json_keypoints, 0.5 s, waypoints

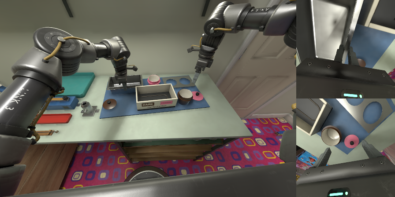R 596 -342 183, 0 0 -100, 82 -57 0, 98. L 654 103 75, 0 0 -100, -100 -3 0, 16. Camera 128 -7 540, 66 -6 -75, -9 -100 0
{"right": {"points": [595.6, -342.3, 302.7, 547.7, -308.3, 182.7, 644.1, -375.5, 182.7]}, "left": {"points": [654.0, 103.4, 194.8, 636.2, 102.9, 74.8, 672.5, 104.0, 74.9]}}

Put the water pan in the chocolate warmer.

{"right": {"points": [595.9, -342.4, 302.7, 568.3, -322.6, 182.6, 624.1, -361.4, 182.7]}, "left": {"points": [654.0, 103.6, 194.8, 644.1, 103.2, 74.8, 664.1, 103.8, 74.8]}}
